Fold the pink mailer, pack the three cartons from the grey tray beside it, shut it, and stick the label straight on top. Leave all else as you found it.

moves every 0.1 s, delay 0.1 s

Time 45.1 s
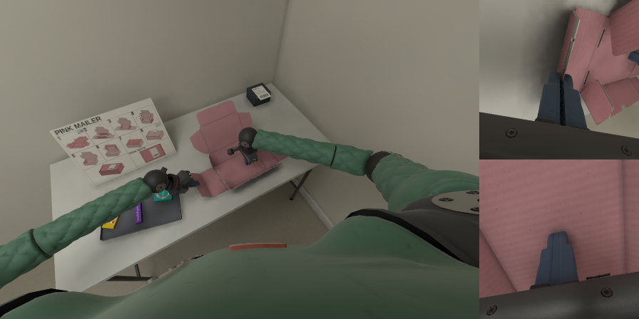C558 R510718381501600500452500587000e622638328 L453704347549582528571443541002e338633248

L518473511492500515500
L521475512492500515500e522504551
L524477513492500515500
L526479514491500515500
L528484515491500515500
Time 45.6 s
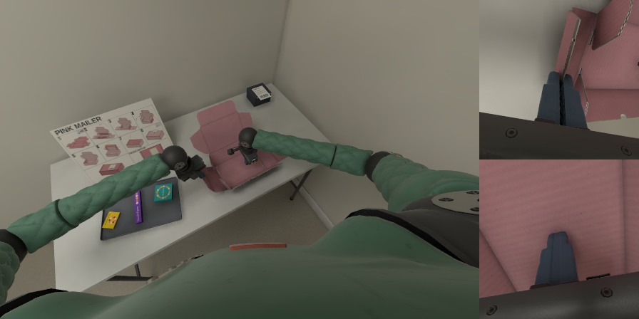C558 R510718381501600501452500588000e622638328 L461692352522597513583474549003e350635273

L529487516491500515500
L530491516491501515500
L530495516492501515500
L529499515492500514500e547499548
L524502512494500511500e537492542
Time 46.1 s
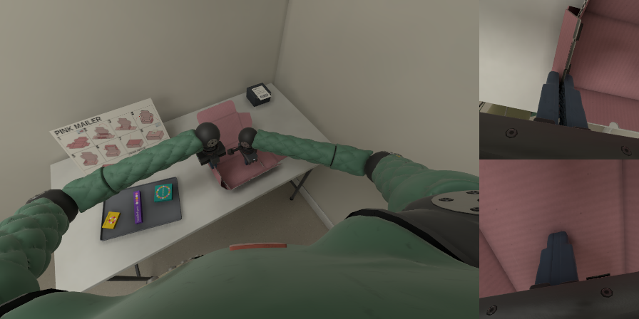C558 R510718381500600500452500588000e621638327 L474686360492600496586509550004e373635301

L505504501500500500500e502492510
L484505489507500488500e466498473
L470507481510500482500e448502450
L468510480511500481500
L472514482511500481500
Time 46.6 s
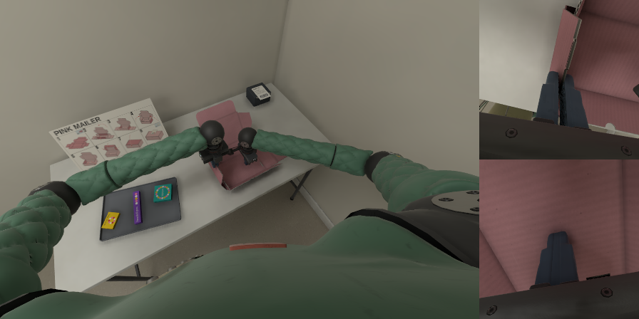C558 R510717381500600500452500588000e621638327 L470686357501600501586499550004e359633289

L477517485510500482500
L487513491507500488500
L497506497503500494500
hold
hold
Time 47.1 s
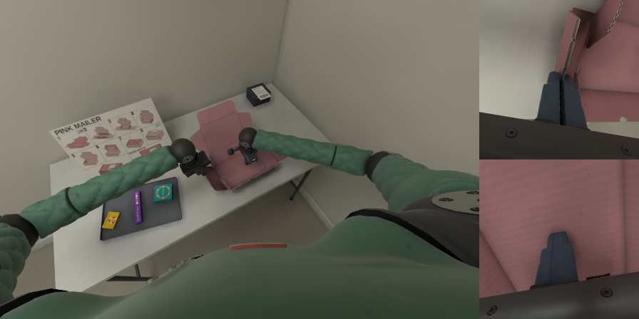C558 R510718382500600501452500587000e622638328 L461691353519597512584478549002e349632274

L501499500500500500500
hold
hold
hold
L500499499500500500500
hold
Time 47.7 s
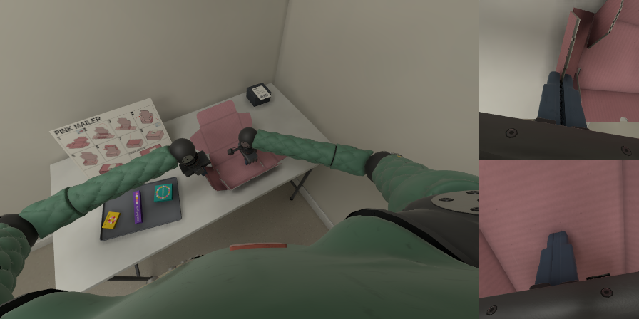C558 R510718381500600500452500588000e621638327 L461691352518598511584479549002e348632274

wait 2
L500499499500500500540
L500499499500500500540
L501499499500500500540
L501499499500500500540
L500499499500500500538
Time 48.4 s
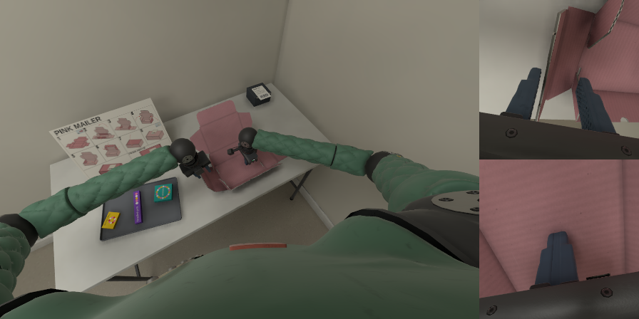C558 R510718381500600500452500588000e622638327 L461691352518598511584479549042e348632274

hold
hold
hold
hold
L499490499501500498500
L497477497501501497500
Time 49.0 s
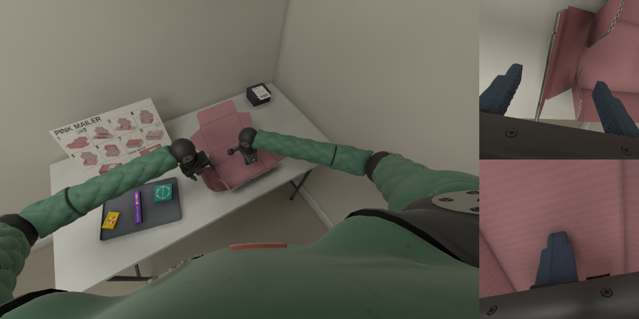C558 R510718381500600500452500588000e621638327 L461690352518598511584479549080e348632273

L498473498501505500500
L503479501501510503500
R508497502 L508486504500515505500
R520481507499499500500 L509492505500517506500
R533472516499502502500 L510494506500519506500
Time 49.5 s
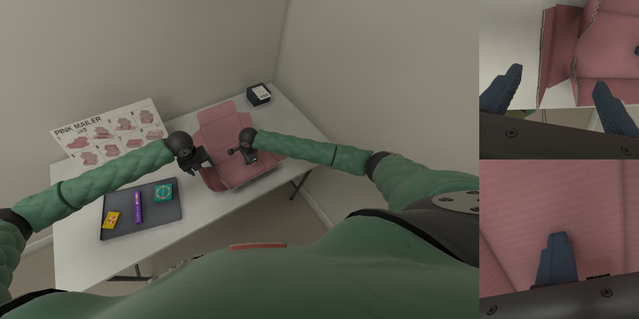C558 R512716381501600500451500587000e625636327 L462680352517598509592481534080e348627280

R542476521498507505500 L511495504500519506500e510490527
R546486523496512507500 L511495503501519506500e511490527
R545491524494515508500 L510497504501519505500e511491525
R540493526493516508500 L511499505500519504500
R533495527492515509500 L511500507500519503500
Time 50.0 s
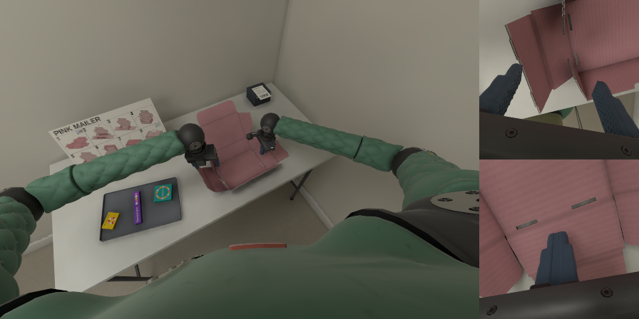C558 R534708393489599494468502595000e640626322 L467679355510599505600490500080e352623292

R526497529491515509500 L512500507501519502500
R521497529491515509500 L512501507501519502500
R515497529491514509500 L513502507501519502500
R511497528490514509500 L514502507501520502500
R500497528489513509500 L514503507501519501500
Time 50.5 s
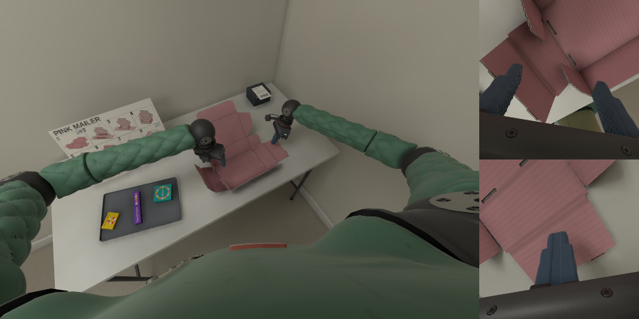C558 R546707408470594483492516598000e639626322 L474680359507600503594495466080e358620301

R488497530488512509500 L514503507501519501500
R479498532487511509500 L513505507501519501500e515492520
R473498533486510509500 L514505507501520501500
R475498526487511507500 L514507507501519502500
R480498516488513505500 L514510507501520502500
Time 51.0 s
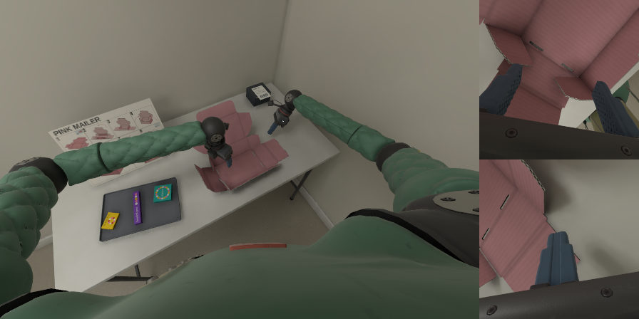C558 R538706425450581470508539592000e620632332 L482683363506600503576497435080e365617310

R488499505489515501500 L513519506500519503500
R491497501490515498500 L513532504499518503500
R492498498489515496500 L511542504499515503500
R493499498489515495500 L507546504499509502500
R493500498488515495500 L503548502499505502500e521516502
